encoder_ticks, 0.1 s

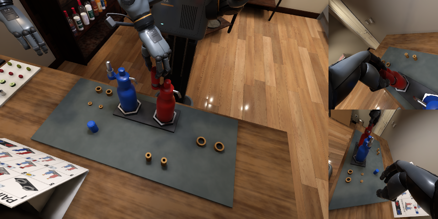R joints 116 101 -109 88 140 -74 -57, 532 -432 307, 1 1 -100, 51 86 1, 30, tips 17 24 124, 26 70 124, 6 70 125, -13 40 67. L joints 134 38 -105 107 110 -95 143, 508 10 304, 0 0 -100, -47 -88 0, 25, tips 17 -26 123, 25 -67 124, 6 -68 124, -13 -40 61. Torso joints 720. Base. Camera 910 147 704, -54 -13 -83, -28 96 4
3363,3200,809,3047,3646,1209,1394,30,17,24,124,26,70,124,6,70,125,-13,40,67,3572,2479,857,3265,3302,972,3675,25,17,-26,123,25,-67,124,6,-68,124,-13,-40,61,720,0,0,2048

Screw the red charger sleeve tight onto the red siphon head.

3363,3198,809,3047,3645,1210,1395,30,17,24,124,25,70,124,6,70,125,-13,40,67,3563,2575,861,3388,3160,1082,3496,10,18,-45,118,24,-58,122,6,-59,121,-13,-40,58,720,0,0,2048
